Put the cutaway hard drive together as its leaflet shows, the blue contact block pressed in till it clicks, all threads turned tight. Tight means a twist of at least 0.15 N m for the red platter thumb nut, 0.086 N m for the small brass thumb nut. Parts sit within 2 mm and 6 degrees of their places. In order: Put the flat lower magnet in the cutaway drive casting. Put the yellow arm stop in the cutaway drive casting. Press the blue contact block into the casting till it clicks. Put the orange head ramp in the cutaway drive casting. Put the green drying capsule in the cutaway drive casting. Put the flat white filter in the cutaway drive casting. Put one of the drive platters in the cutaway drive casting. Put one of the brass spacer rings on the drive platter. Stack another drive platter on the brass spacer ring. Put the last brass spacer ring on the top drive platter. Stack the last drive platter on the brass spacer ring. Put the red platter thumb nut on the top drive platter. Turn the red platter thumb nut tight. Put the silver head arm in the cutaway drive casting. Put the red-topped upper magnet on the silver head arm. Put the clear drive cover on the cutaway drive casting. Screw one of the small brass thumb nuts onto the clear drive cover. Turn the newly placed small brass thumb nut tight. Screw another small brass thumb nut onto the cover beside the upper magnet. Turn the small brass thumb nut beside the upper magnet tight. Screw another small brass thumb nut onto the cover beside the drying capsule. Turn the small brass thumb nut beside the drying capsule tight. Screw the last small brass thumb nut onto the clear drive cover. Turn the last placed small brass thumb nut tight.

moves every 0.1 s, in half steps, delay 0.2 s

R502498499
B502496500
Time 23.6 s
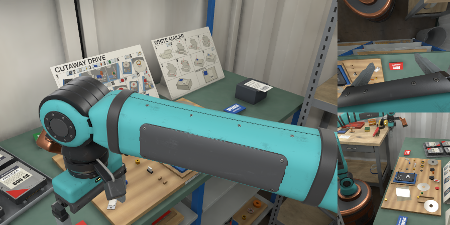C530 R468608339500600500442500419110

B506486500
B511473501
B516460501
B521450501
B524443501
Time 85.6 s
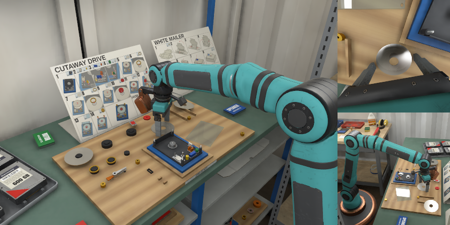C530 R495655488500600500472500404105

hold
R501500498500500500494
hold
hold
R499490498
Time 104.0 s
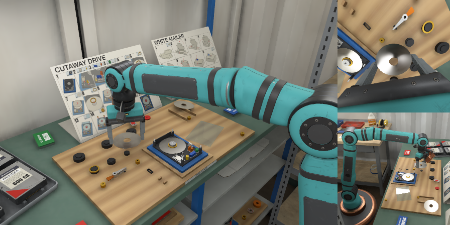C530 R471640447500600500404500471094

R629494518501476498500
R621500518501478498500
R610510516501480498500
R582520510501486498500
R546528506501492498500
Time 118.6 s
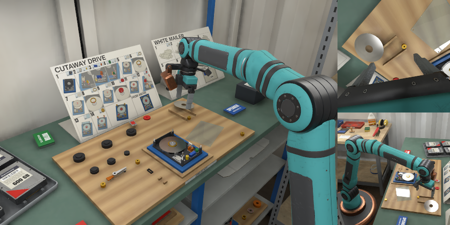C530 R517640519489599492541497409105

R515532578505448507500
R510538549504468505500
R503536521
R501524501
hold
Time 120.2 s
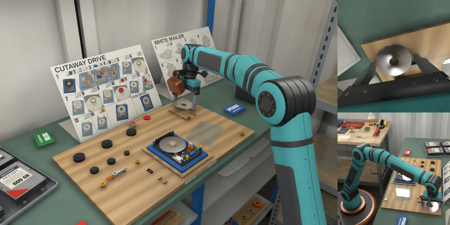C530 R519654534488599488570500428105

hold
hold
hold
R501498499500500500494
hold
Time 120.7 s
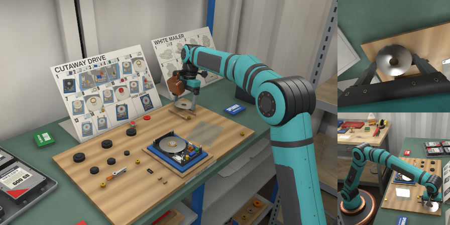C530 R519654534488599488570500428099

R501498499500500500494
R500496497
R500496497500500500494
R500494497
R501484499
R501472496500502500500
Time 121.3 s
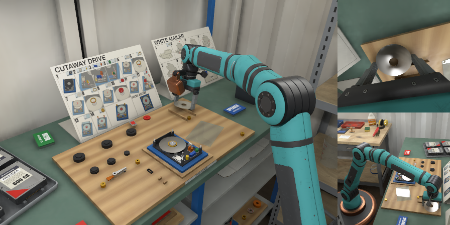C530 R519654534488598488570500428093

R500452483501508499500
R495438462500516497500
R489442427501530493500
R482462396499544492500
R479480376499554489500
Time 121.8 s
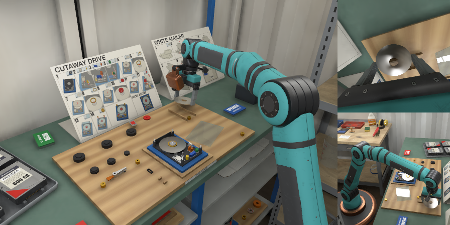C530 R518644528488599489563499422093

R479486372500558490500
R478488371499558490500
R477490369500558491500
R479490368501558490500
R479490370502558490500
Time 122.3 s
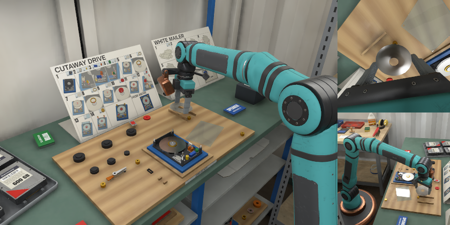C530 R513642500493599493523495403093

R478488370501558492500
R478490369502558494500
R478490369502558494500
R480492372503556494500
R480500381503552495500
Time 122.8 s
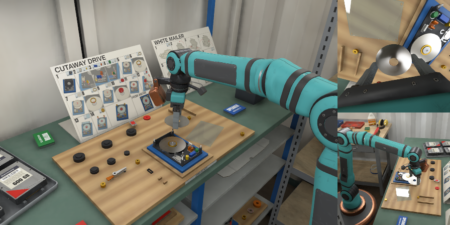C530 R508640471497600498477497403093

R482512396503546495500
R490524430501530497500
R496528466500516500500
R499520491500504500500
R501510497
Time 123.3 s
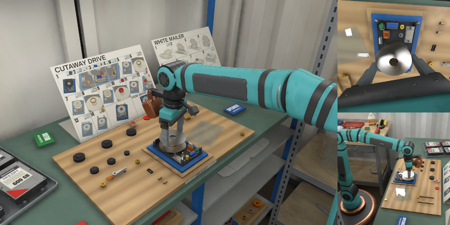C530 R505644452500600500449500414093

hold
R502498499
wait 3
R502500499
R502504499
R502506499
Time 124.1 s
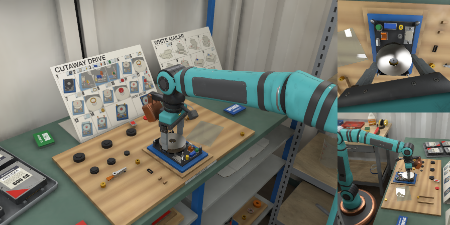C530 R505645452500600500449500414093

R501504497
R501502497
R501502497
R502504499
R502504499
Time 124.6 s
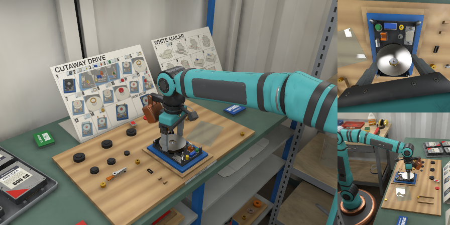C530 R505647452500600500449500414093

R502504499
R501502497
R501502497
hold
hold
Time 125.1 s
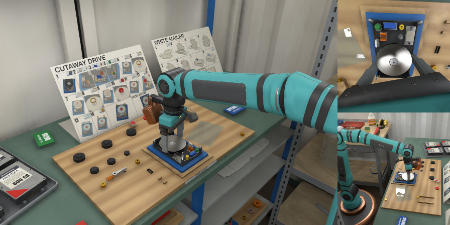C530 R505648452500600500449500414093

R502498499500500500510
R502498499500500500505
hold
hold
R501494497
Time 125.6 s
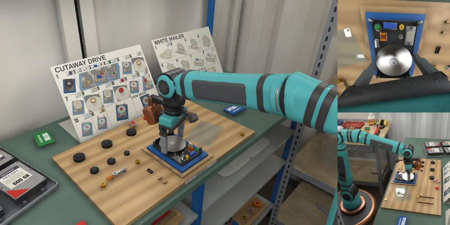C530 R505648452500600500449500414098

R502476499
R498456504500496500500
R487442529500476500500
R472444558500450500494
R457462592500424500500
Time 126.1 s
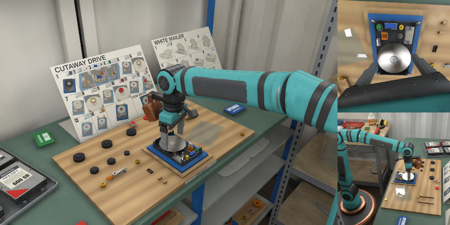C530 R504642453500600500452500412098

R449482609500410500494
R445496618500402500500
R444498619500400500494
R444498619500400502500
R444498620502402502494
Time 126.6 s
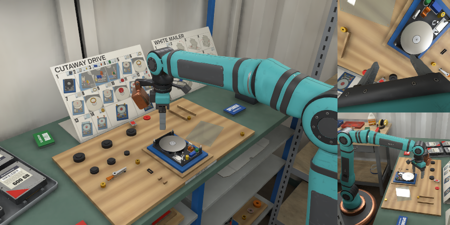C530 R493637476500600500518500402080

R444504618502402501500
R446512614502404501494
R455532594500420500500
R468550568500442500494
R483554533502470499500
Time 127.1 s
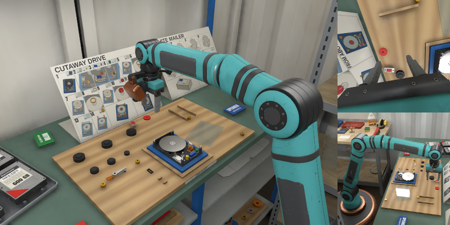C530 R481640503500600499580500440068

R493544512503488501494
R500526500
R501510497501500502494
R501500497500500500500
R501498497500500500494
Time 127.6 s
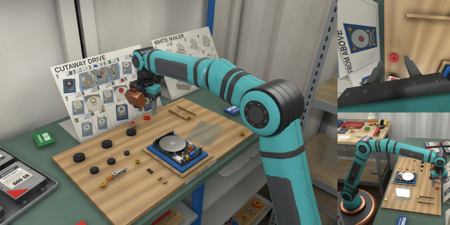C530 R479649507500600500587500451050

R501498497
R501498497500500500497
hold
R501500497
R498510497
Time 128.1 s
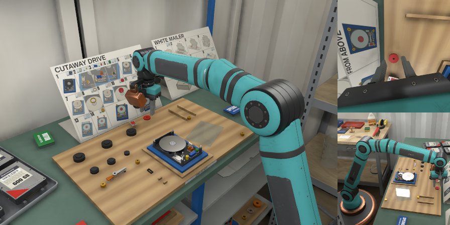C530 R479649507500600500587500451041

R497522495
R497526495
R500522496
R501512497
R501508497
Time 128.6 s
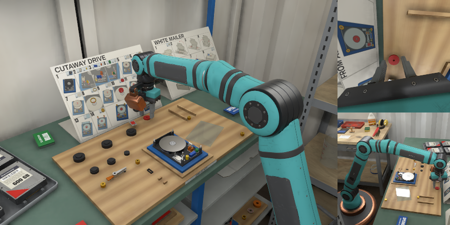C530 R478654507500600500587500451041

hold
R501500497500500500494
hold
R501496497500500500494
hold
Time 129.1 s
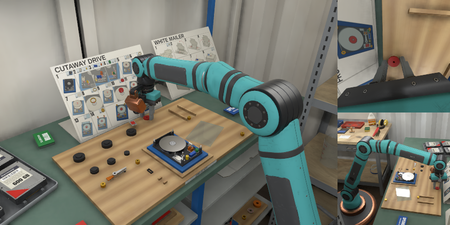C530 R478655507500600500587500451035

R501496497502500499494
hold
R501494497500500500494
R499484498
R501470497
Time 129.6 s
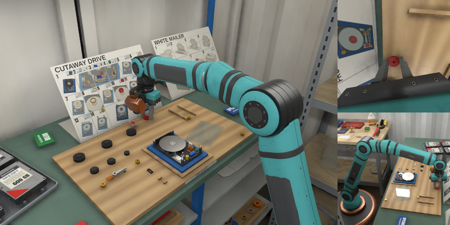C530 R478655507500600500587500451031

R506448485500494500500
R515434469501486502500
R530438438501468502500
R544456407500452500500
R553474385502442499500
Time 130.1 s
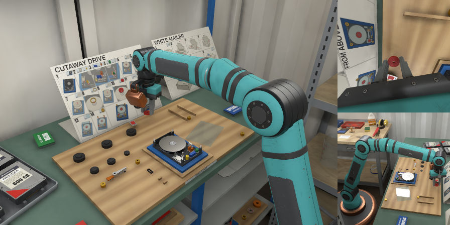C530 R481644500499600500593501462031

R557482380500438500500
R558486378500438500500
R558488378498436498500
R558488377500436498500
R558488379500438498500
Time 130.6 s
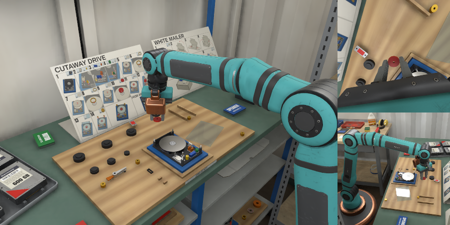C530 R493641476499600500600501505031

R556494387500442500500
R549504399498448500500
R533516431498464499500
R518524464498482499500
R506520489
